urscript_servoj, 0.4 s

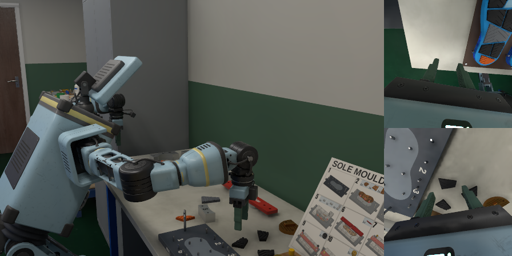R joints 129 93 -89 81 88 -99 43, 377 -681 70, 0 0 -100, 82 57 0, 65. L joints 135 62 -85 134 108 -98 -123, 362 250 124, 0 -1 -100, -28 -96 0, 44. Torso joints 357. Base. Camera -315 -1472 584, 53 82 -21, 84 -55 -1
servoj([2.2514, 1.6187, -1.5606, 1.4059, 1.5360, -1.7245, 0.7491]) # right
rq_move(104) # right
servoj([2.3622, 1.0889, -1.4756, 2.3395, 1.8816, -1.7107, -2.1474]) # left
rq_move(154) # left
set_torso([0.357])
set_base([0.000, 0.000, 0.0000])

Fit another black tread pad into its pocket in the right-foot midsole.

servoj([2.2020, 1.6260, -1.5930, 1.4112, 1.5490, -1.6429, 0.7583]) # right
set_base([0.000, 0.000, -0.0003])
